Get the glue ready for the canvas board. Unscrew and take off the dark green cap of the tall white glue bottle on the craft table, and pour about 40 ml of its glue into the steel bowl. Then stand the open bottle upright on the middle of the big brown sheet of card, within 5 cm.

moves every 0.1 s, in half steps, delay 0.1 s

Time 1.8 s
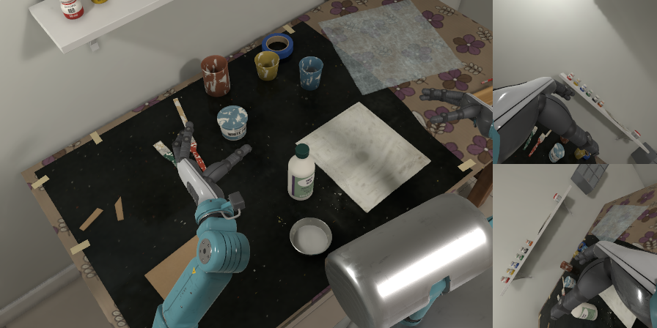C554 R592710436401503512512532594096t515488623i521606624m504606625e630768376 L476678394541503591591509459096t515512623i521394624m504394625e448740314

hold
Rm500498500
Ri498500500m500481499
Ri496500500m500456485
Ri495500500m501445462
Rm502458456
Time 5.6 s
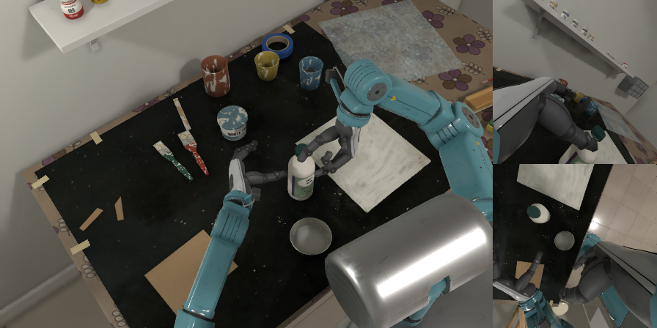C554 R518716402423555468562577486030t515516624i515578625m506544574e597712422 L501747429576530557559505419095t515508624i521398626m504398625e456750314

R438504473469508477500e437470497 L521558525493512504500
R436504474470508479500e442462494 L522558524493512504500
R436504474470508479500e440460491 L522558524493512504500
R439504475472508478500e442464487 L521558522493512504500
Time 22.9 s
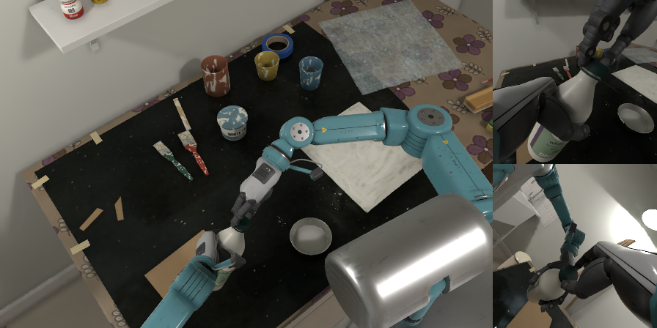C554 R484735384455583468456448427013t522529624i514570625m506544564e583714420 L478760377556579525549493413045t515484623i521419626m504430625e428719279

R501500497519466512500t495539480i508457479
R501500497519464512500
R502500496520464513500
R502500496520464513500t490537481
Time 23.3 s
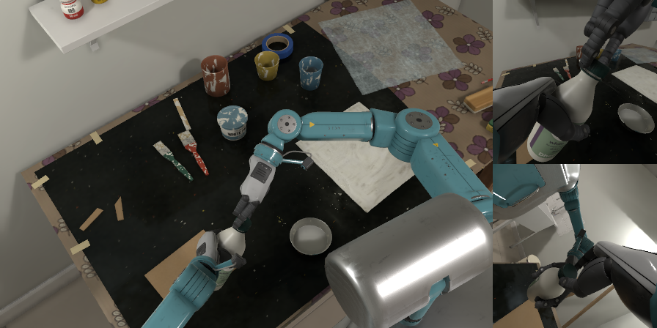C554 R483735384454583468480455413011t528531623i514570625m506545563e576714418 L479760377555580525549494413045t515484623i521419626m504430625e428719279

R502500496519464512500
R502500496519462512500t486537481
R503500498521464510500
R505502497516476506500t482537481
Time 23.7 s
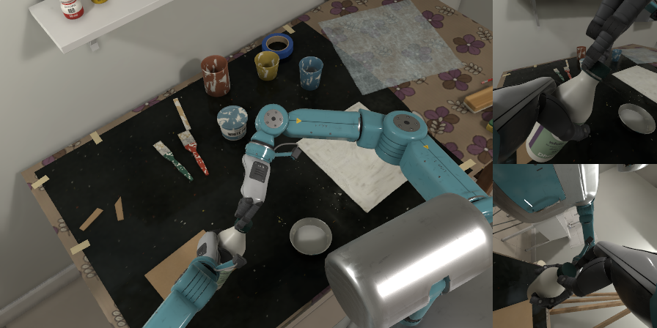C554 R483735384454583467507467406010t531531623i514569625m506545563e569712416 L479760377554580526550495413045t515484623i521420626m504430625e428719279

hold
R504502500t482538480i508458478
hold
R501500502503498501500t497538481
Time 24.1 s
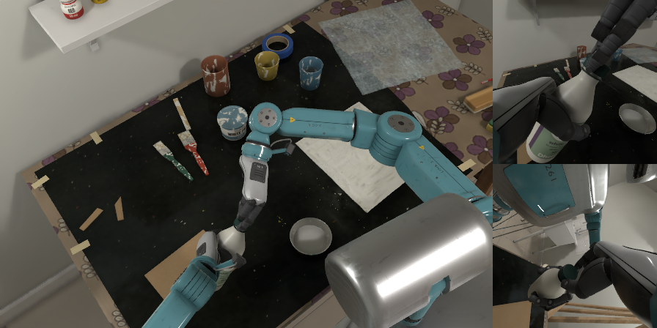C554 R484735383455583468512470405012t510531623i515571625m506545563e568711415 L478760377555580525550493413045t516484623i520419626m504431625e428719279

Rt507535483i505456478
R499500503503500501500t512532487i504460481
R498498504509490506500t516525492i502469487
R499498506516476511500t517521494i500475490
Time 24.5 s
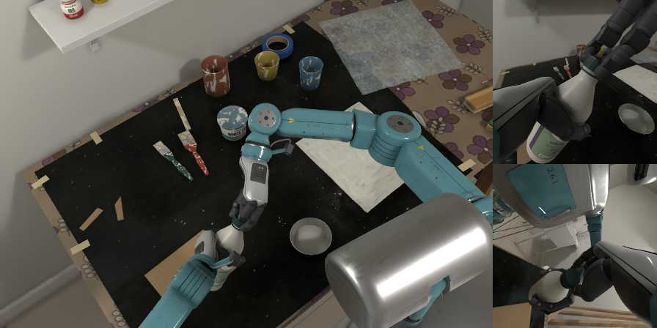C554 R484735383455583467517472406009t499532621i520566624m506545563e567711415 L478760377556579524549491413045t516484623i520419626m504431625e428718279

R499498506527454521500t517520495i500478492 Lt502468495m500515494
R498500504539436528500t516519495i500480493
R498500504545424530500t513519495i501480494
R499500503547418534500t508518495i500481494
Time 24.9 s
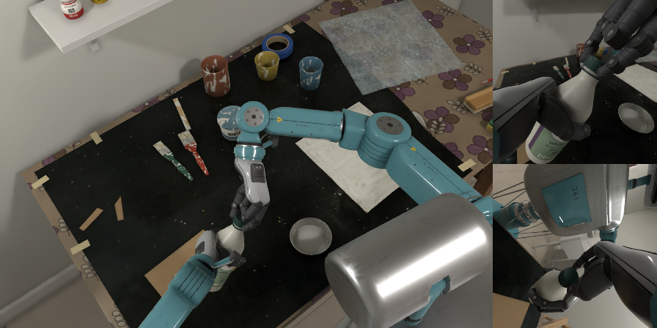C554 R484735383454583467552495415013t510529623i518569625m506545563e556705409 L478760377556579523549491413045t516485624i520419626m503431625e428718280

R499500503547416534500t505518495e466452472
R500500504549416533500t502517495e480444480 Lt501466494m502514495
R500498504549416533500i503481495
R500500504547416534500t502516495e506444494
